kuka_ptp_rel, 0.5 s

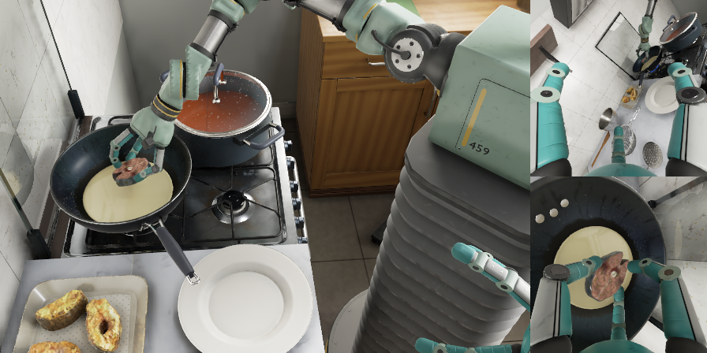R joints 23 99 -54 101 60 -31 127, 425 -654 128, 60 -25 -76, 2 -95 32, 48, tips 0 -36 147, 20 12 144, -31 19 147. L joints 49 43 -27 121 -82 60 -153, 438 55 411, 10 -99 -7, -94 -7 -32, 142, tips 0 82 147, 71 -41 147, -71 -41 147. Torso joints 473. Camera 837 97 960, -52 -44 -73, -65 76 0

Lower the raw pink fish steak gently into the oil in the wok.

R: PTP_REL {A1 -1.03, A2 -7.68, A3 0.13, A4 -8.13, A5 -4.71, A6 0.08, A7 2.05}
R: GRIP(32.7)
L: PTP_REL {A1 -0.07, A2 0.08, A3 0.09, A4 0.12, A5 0.04, A6 -0.03, A7 0.03}
